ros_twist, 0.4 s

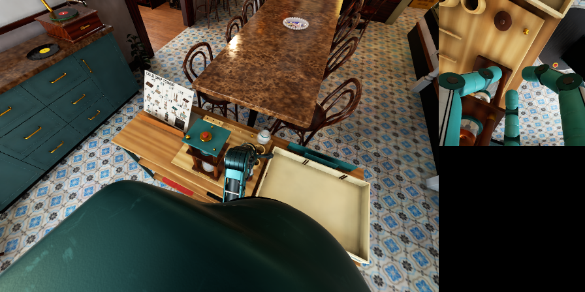R 375 141 284, 9 1 -100, -99 -11 -9, 30, tips 0 -24 152, 20 12 152, -20 12 152. Base. Head 38 59. Camera 84 41 934, 41 32 -85, 62 -79 0

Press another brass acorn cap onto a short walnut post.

twist: {linear: {x: 0.003, y: -0.071, z: -0.220}, angular: {x: 0.00, y: -0.05, z: -0.11}}
gripper: {position: 0.031}
thumb: {thumb_x: 0.000, thumb_y: 0.000, thumb_z: 0.000}
index: {index_x: 0.000, index_y: 0.000, index_z: 0.000}
middle: {middle_x: 0.000, middle_y: 0.000, middle_z: 0.000}
cmd_vel: {linear: {x: 0.000, y: 0.000}, angular: {z: 0.000}}
head: {pan: 0.00, tilt: 0.00}
